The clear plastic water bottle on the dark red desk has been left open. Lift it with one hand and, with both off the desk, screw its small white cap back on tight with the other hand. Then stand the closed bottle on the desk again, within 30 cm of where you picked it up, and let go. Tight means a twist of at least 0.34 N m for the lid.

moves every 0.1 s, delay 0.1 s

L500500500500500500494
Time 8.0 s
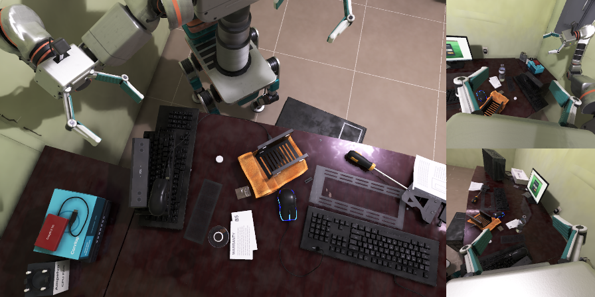C574 R444650309570546445462459417144e382700368 L547642369440528425422502563144e650675438

R499502492501502502500 L496509497501500499500
R497506479502506505495 L491522492503499498485
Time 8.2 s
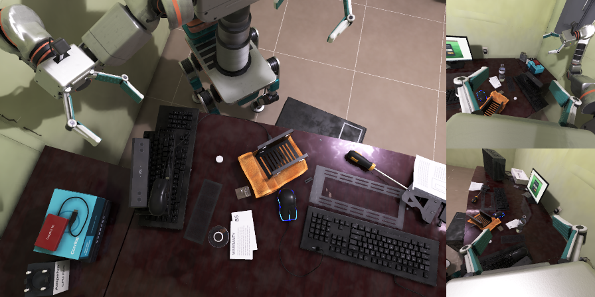C574 R444650309570546445462459417144e382699368 L546642369440528425422502563142e649675438

R495510465503511509500 L484537486505499497500
R494514454504514511497 L480548481506498496492
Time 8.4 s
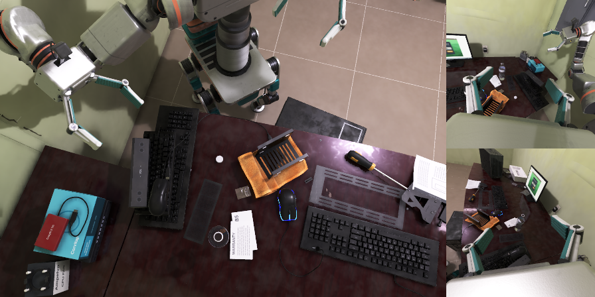C574 R443652302563551442459458419136e381696368 L543650366441532426422501563125e648677436

R493516447505516513500 L477555479507498495500
R493518444505517514496 L476558478507498495492
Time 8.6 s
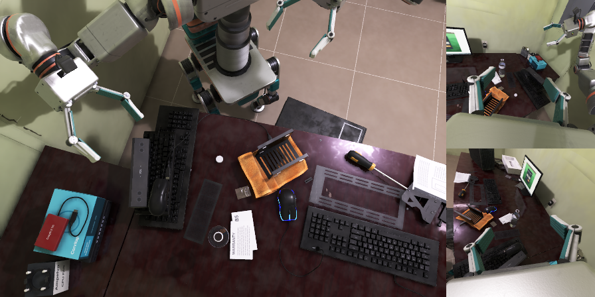C574 R442655293554558438455458421132e379690369 L540659362443536426421501562117e646679434

R496523443505517512500 L475559478507498495500
R501530445505516510496 L475560478507498495492
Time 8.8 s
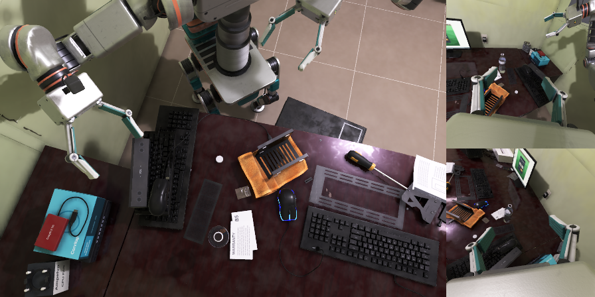C574 R442659284543564436451457424128e378681369 L535669358445541427421501561108e643681430

R508539450505513505500 L475559478507498495500
R514546458504509500497 L475559477507498495492
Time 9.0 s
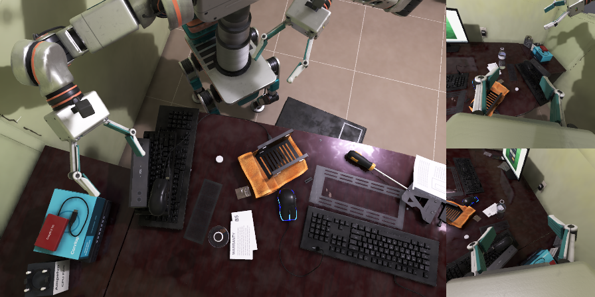C574 R443663277537567435448457426128e377673370 L532676356446544428420500560103e639684427

R521552467504505494500 L475560478507498495500
R527556476503501490500 L475559478507498494492
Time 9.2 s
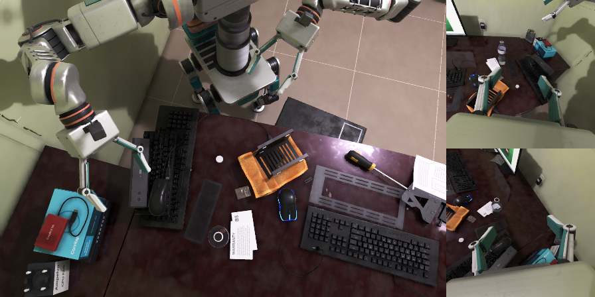C574 R447674270536568436444461427125e377670370 L527688351449550430419500559091e635687424

R530558483502499487500 L475559478508498494500
R533558488502497485495 L475559478508498494492
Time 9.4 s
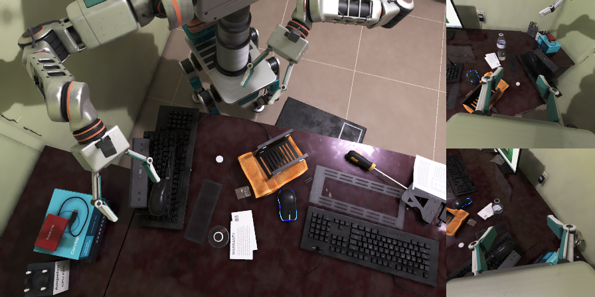C574 R450681268540567437442464427125e377673370 L524696348450553431419500559087e631689421

R534559490502496484500 L475559478508498495500
R534558490502496484497 L475559478507498495491
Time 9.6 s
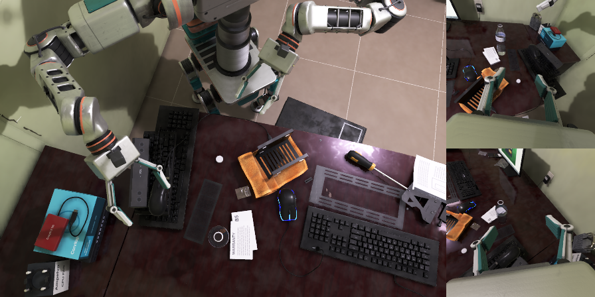C574 R457693266548563439441472424117e377679369 L519708343453559434418500558074e626692418

R534558491502496484500 L475559478507498495500
R533557491502496484497 L475559478507498495494
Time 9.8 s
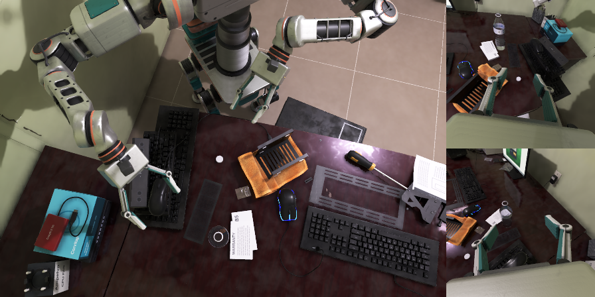C574 R461700265553560440440477423117e378685369 L516715340455562436418500557069e620695416

R533557491502496484500 L476559477506498495500
R533557490502496484500 L477559477506499496495
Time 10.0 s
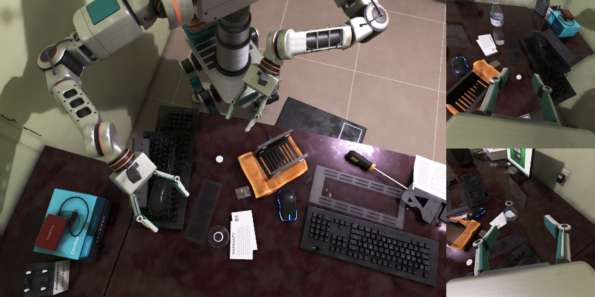C574 R468712263561555443440485421114e380693368 L511727336458567438417500556059e614698413

R533556490502496485500 L478560477505499496500
R532555491502496485496 L479560477504499497500e466517494
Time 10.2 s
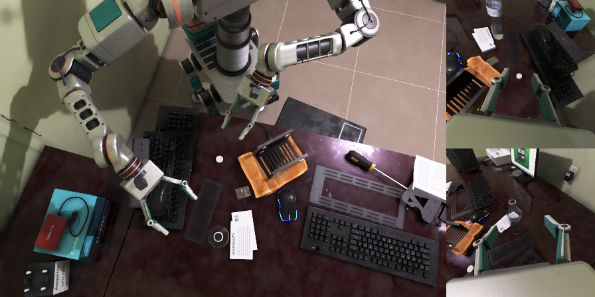C574 R472719262566551445441490420114e384703367 L508735333459569440417500556057e608702412

R528549492501497487500 L480559477e468515495
R523541494501498489500 L482557477501499499497e470518498
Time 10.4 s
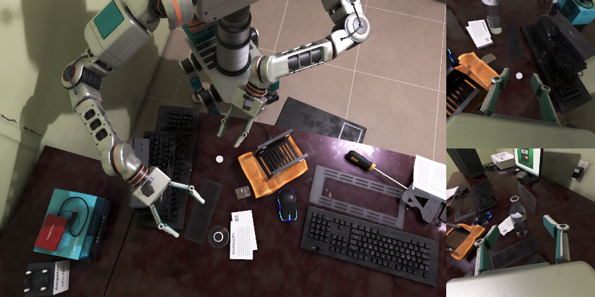C574 R478729260572546447442497418110e389712367 L504747328461571441417500555054e602704411

R516527496501499493500 L485550480500500500500e472520501
R509515498501499496500 L488542483
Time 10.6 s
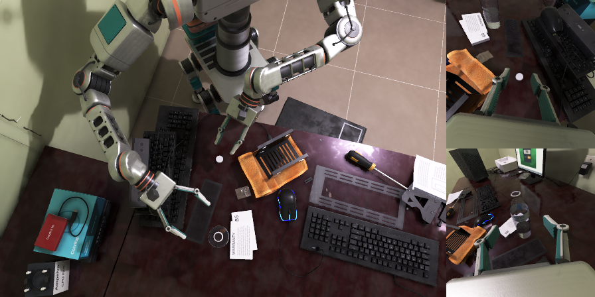C574 R481734260574543448443500418110e392717367 L502756324461571441416500555054e597707410

L493529488
L496516494
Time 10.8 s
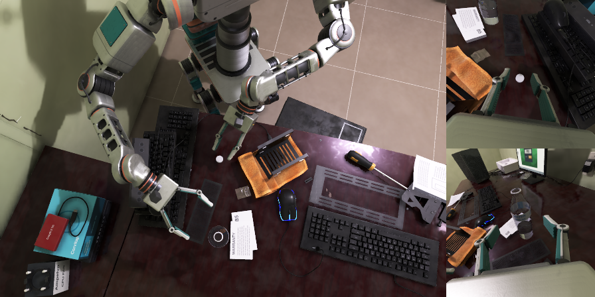C574 R481734260574542448443500418110e393719367 L500760323461571441417500555054e594710411

L499506497
hold
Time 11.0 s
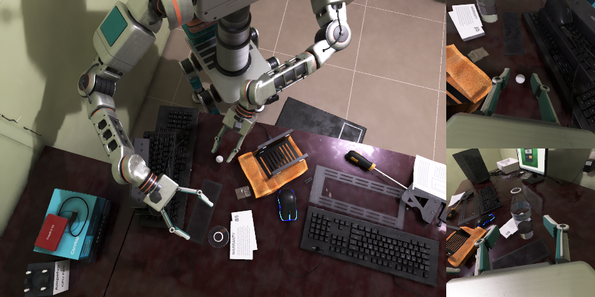C574 R481735260575542449443500418110e393719367 L500761322461571441417500555054e593711411

hold
R501501499 L500501500500500500497
R509506493 L499506499499500501500
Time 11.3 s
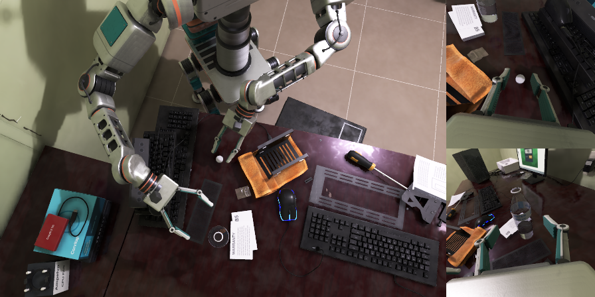C574 R481735260575542449443500418110e393719367 L500761322461571441417500555054e593711411

R518511485500500500495 L497512498497500502494
R528517477 L496517497496500503500
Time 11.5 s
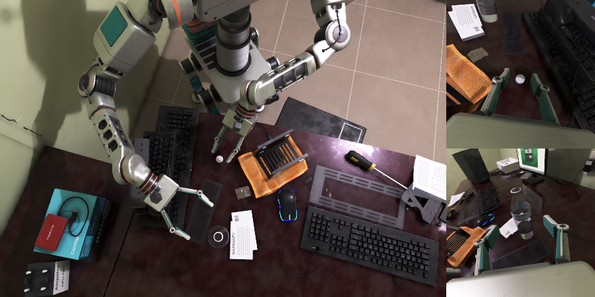C574 R483735259575542449443500418110e396720365 L500762322461570441417500555050e593712412

R534520473500500500487 L496518497496500503500
R536519473 L496516498496500502500
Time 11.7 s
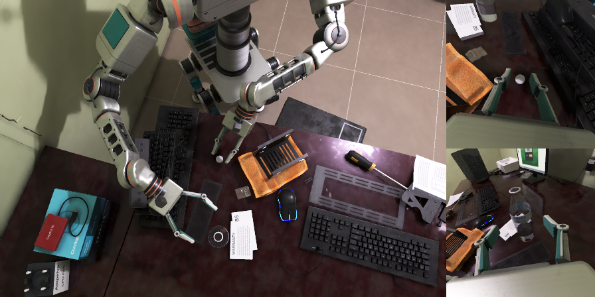C574 R487738255575542449443501418102e402722362 L499765321460568439417500555048e592716413

R534515475499501500494e540513479 L497514499497500502500e498509504
R528510479 L497511499497500502500e499506502
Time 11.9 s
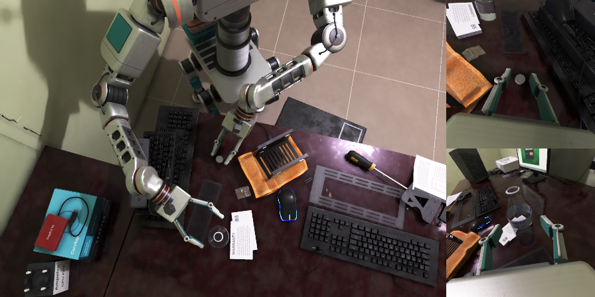C574 R493742250575542449443501417093e409724358 L499768321459566438417500555048e591718414

R522506484 L498508499498500502497
R513503490 L499505499
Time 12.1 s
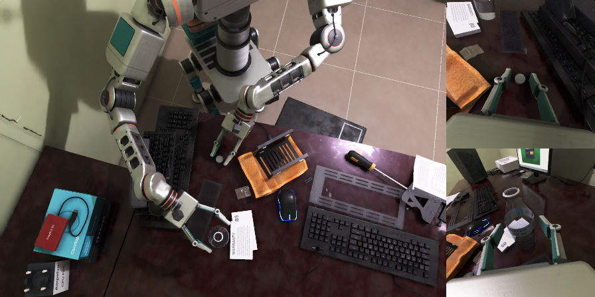C574 R498743247575542448443500418090e414726356 L498770321458565437417500555048e591718414

R507501495500500500500
hold
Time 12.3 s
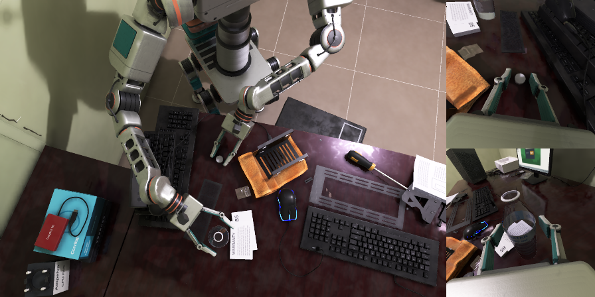C574 R501744245574542448443500418090e415726355 L498771320458564436417500555048e591719414

hold
hold
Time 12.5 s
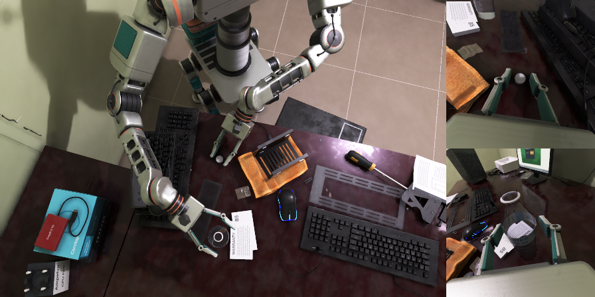C574 R501744245575542448443500418090e416726354 L498771320458564436417500555045e591719415

hold
R500500500
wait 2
R500500500500500500465 L500500500500500500476
hold
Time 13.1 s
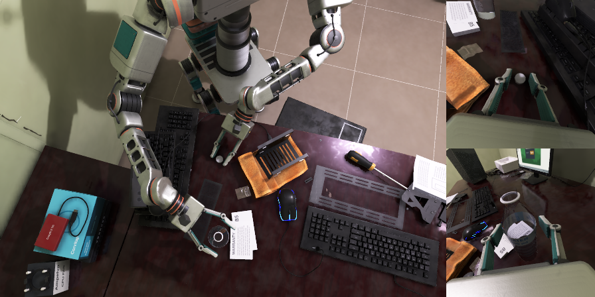C574 R501744245575542448443500418090e416726354 L498771320458564436417500555045e591719414

hold
hold
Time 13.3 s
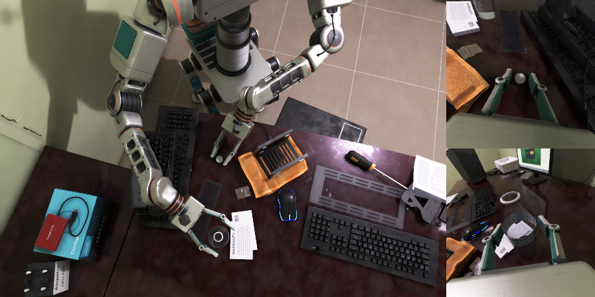C574 R501744245575542448443500418061e416726354 L498771320458564436417500555027e591719414

hold
hold
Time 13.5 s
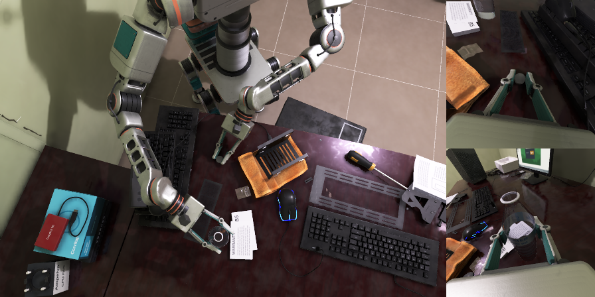C574 R501744245575542448443500418057e416726354 L498771320458564436417500555027e591719414

R500494500 L500493500
R500482500 L500482500500500500490
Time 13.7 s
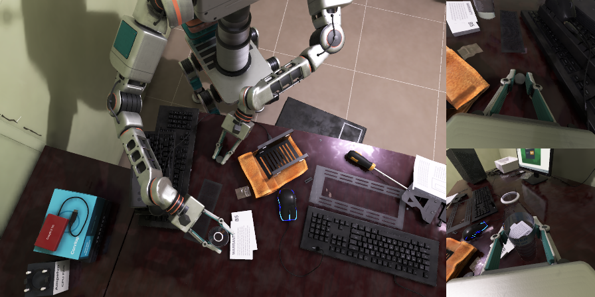C574 R501744245575542448443500418057e416726354 L498770320458564436417500555027e591719414

R503466503 L505466502
R507451510500499500500 L512454507500499500500
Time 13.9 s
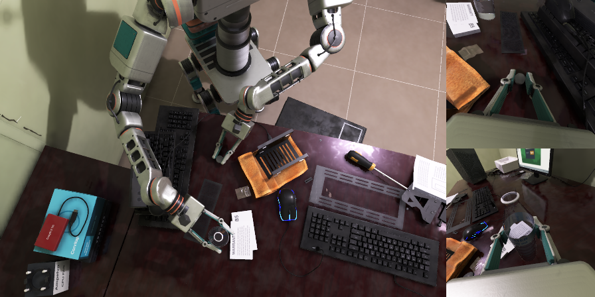C574 R501741245575542448443500418057e415724354 L498768320458564436417500555027e593717414

R515444519500497500500 L523448512500498500500
R521442527500496500500 L533448517500497500500
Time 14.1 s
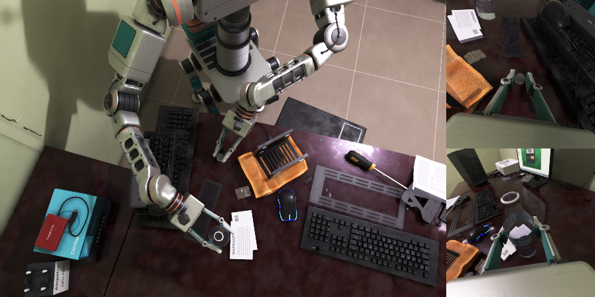C574 R503730247575542449444500417057e413720352 L501757322458564436416500554027e598713413

R528446535500495500500 L540450521500497500500
R533452541500494500500e496489496 L544452523500497500500
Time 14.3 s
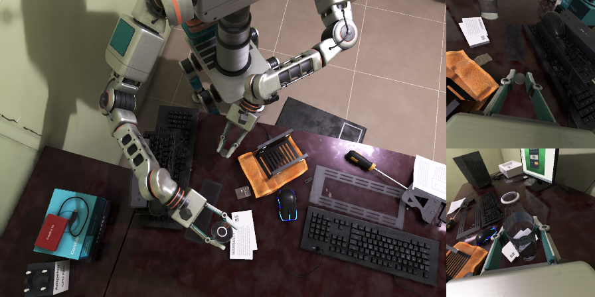C574 R505723251576542450445500416057e411717351 L506751324459564435415500553027e605709413

R538463547500492500500 L545454524500496500500
R541472551500492500500 L546454524501496499500
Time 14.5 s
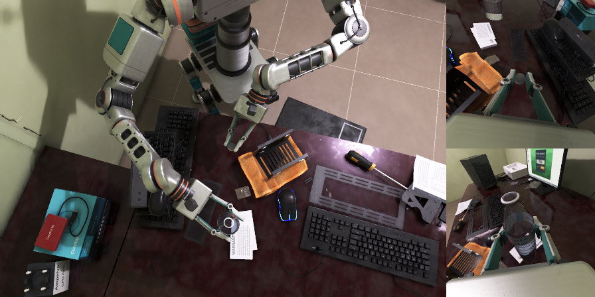C574 R511716258577542453448500415057e411716351 L513743328460564434414500551027e613704415

R544482554500491500500 L546454524501496499500
R545489556500491500500 L546454524501497500500
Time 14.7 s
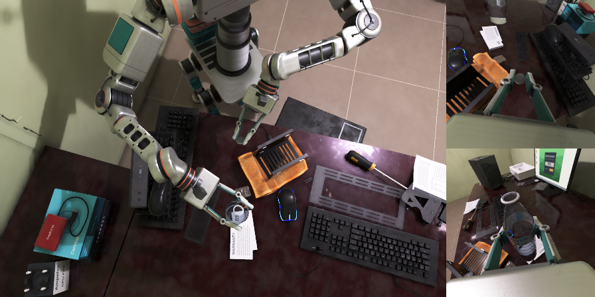C574 R519711269580543457453500412057e411716351 L522734334463564433413500549027e621700417

R546495557500491499500 L546454524500497500500
R546498557500491499500 L546454524500497500500e541467521
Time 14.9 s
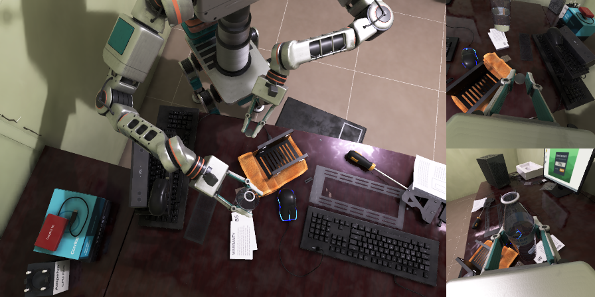C574 R527710278582543461457500410057e412716350 L530726338463564432412500547027e628695420

R546500557500491500500 L546453524500496500500
R546500557500491500500 L547454524501496500500
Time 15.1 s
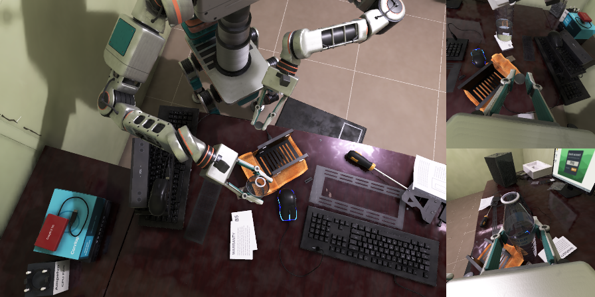C574 R534710288584542465462500408057e414718350 L537718342465564431411500546027e634690424

R545499558500491500500 L547455524501496500500
R546499558500491500500e526513495 L548455523501496500500
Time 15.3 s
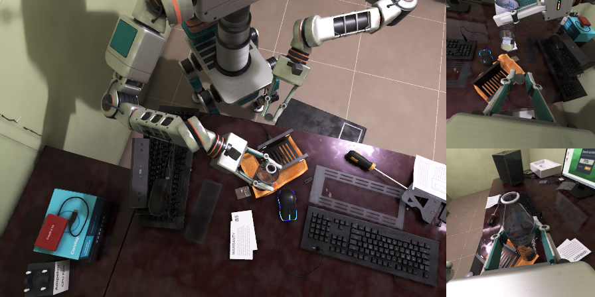C574 R542710297585542469466500406057e418719349 L545711346466564431410500543027e640685429

R545499557500491500500 L548455522501496499500
R546500557500491500500 L549455521500496499500
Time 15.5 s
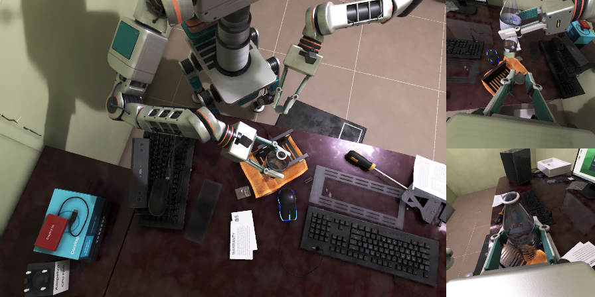C574 R549710307587543474471500404057e422722349 L552703350468564430409500541027e646680434

R545499557500491499500 L550455521500496500500
R545500558501491499500 L550455521500496500500
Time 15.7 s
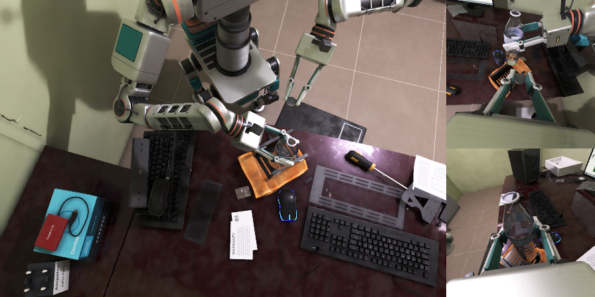C574 R555710314588542477475500403057e428723348 L558698352470564430408500540027e651676440

R545499557501491500500 L549455518500496500500
R545499556501491500500 L548455514500496500500
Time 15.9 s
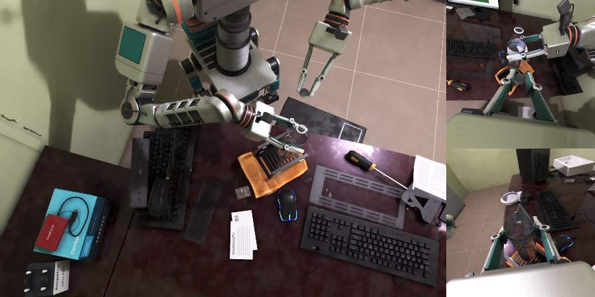C574 R562710324589542481479500402057e434725347 L567690356471564429407500538027e655673446

R541499551500492500500 L538462503501497500500
R534500544500493500500 L522474489
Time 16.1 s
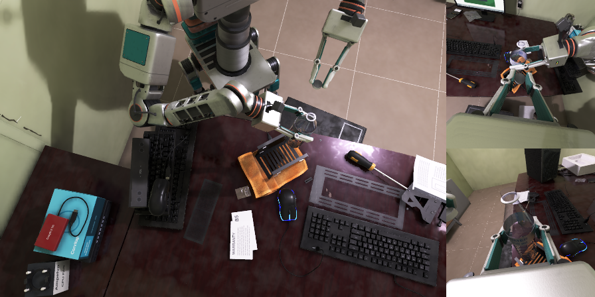C574 R571710335590542487485500401057e440726346 L576682358473564428406500535027e658669451

R524500532500495500500 L507487481
R514500518 L500495483500499500500
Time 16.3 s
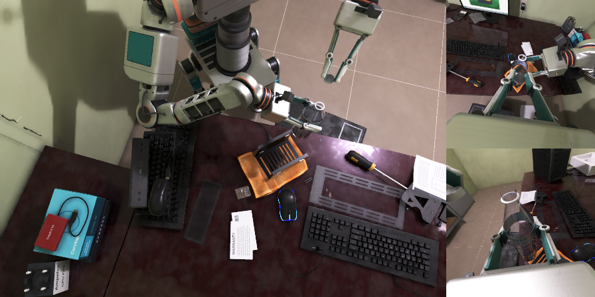C574 R575710340590542489488500401057e445727346 L578679357473564428406500535027e657668450

L499499490
R502499504
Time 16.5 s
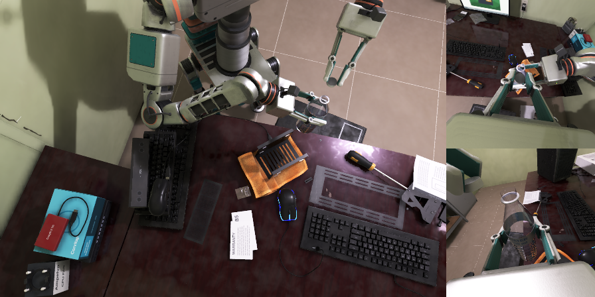C574 R577710343590542490489500401057e447727346 L578678353473565428406500534027e656667449

hold
hold
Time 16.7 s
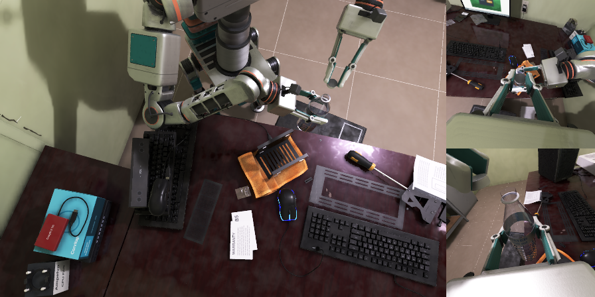C574 R577710344590542490489500401057e447727346 L578678353474564428406500534027e656667449

R500500500
hold
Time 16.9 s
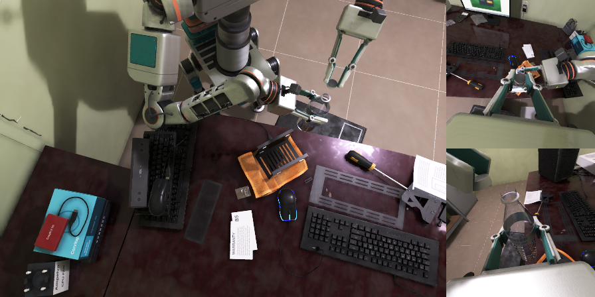C574 R577710344590542491489500401057e447727346 L578678353474564428406500534027e656667449

hold
hold
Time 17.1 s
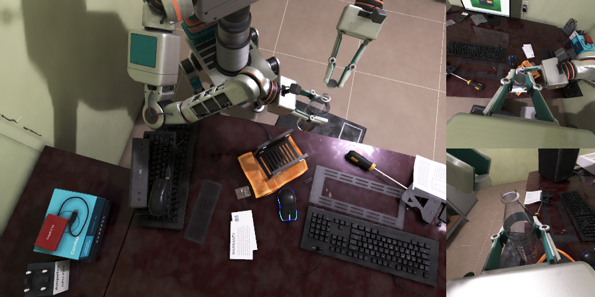C574 R577710344590542491489500401057e447727346 L578678353474564428406500534027e656667449

L497500493
L495501487
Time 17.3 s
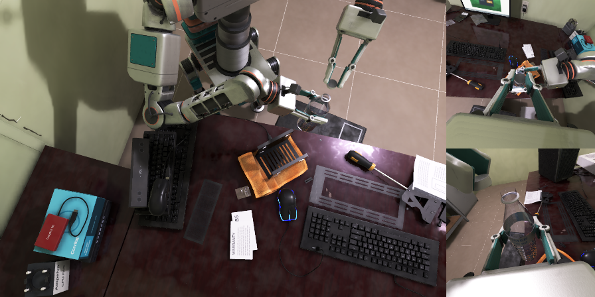C574 R577710344590542491489500401057e447727346 L578678353474564428406500534027e656667449

L493502482
L492503482
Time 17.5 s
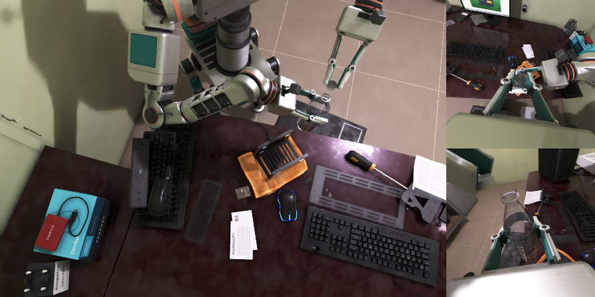C574 R577710344590542491489500401057e447727346 L577679351473564428406499534027e655667446

L494503485
R500499500 L495504490
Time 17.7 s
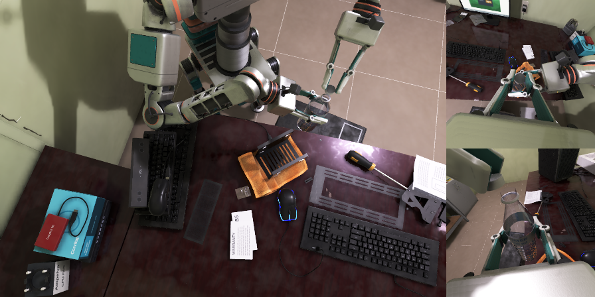C574 R577710344590542491489500401057e447727346 L576679347473565428406499534027e653667444

L498504494
L499505498
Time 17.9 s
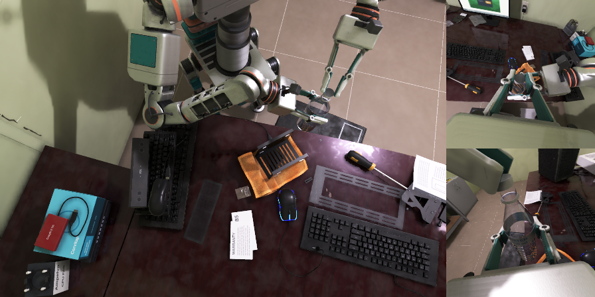C574 R577710344590542491489500401057e447727346 L575680346474564428406500534027e653668443

L500505500
L500505500
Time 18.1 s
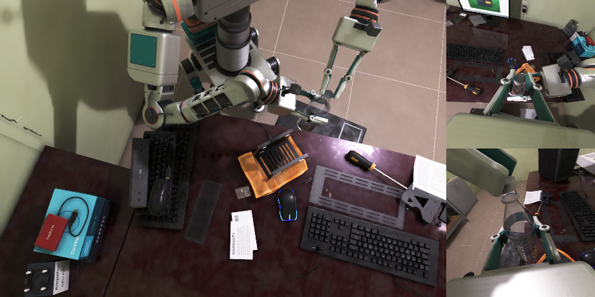C574 R577710343590542491490500401057e447727346 L575680345474564428406500534027e653668443

L500504500
L500503500
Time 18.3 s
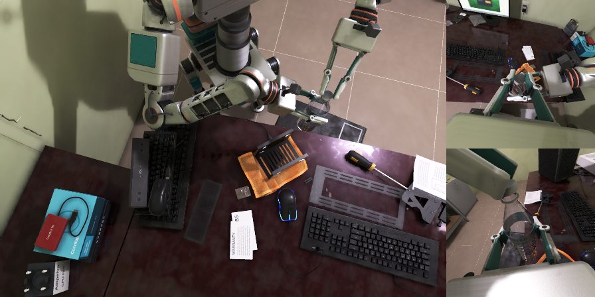C574 R577710343590542491489500401057e447727346 L575681345473564428406500534027e653669443

hold
hold
